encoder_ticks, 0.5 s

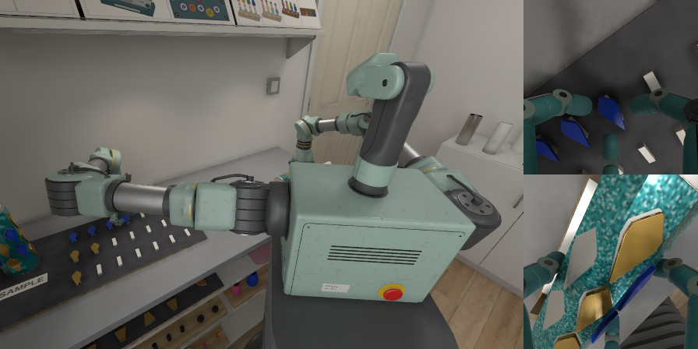R joints 102 -5 -127 55 -80 85 -15, 577 21 72, -6 -4 -100, -77 -63 7, 92, tips 0 -60 147, 42 28 146, -44 28 147. L joints 57 93 -73 77 -111 89 -98, 308 689 27, 0 -1 -100, 56 -83 0, 43, tips 0 29 133, 26 -15 133, -25 -15 132. Torso joints 334. Base. Camera -335 196 659, 84 0 -54, 3 -100 5
3213,1988,608,2678,1137,3020,1882,92,0,-60,147,42,28,146,-44,28,147,2694,3101,1217,2921,789,3058,930,43,0,29,133,26,-15,133,-25,-15,132,334,0,0,2048

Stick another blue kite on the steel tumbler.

3212,1987,608,2679,1137,3019,1882,75,0,-46,147,33,19,145,-36,20,146,2690,3101,1214,2916,794,3048,936,43,0,29,133,26,-15,133,-25,-15,132,334,0,0,2048
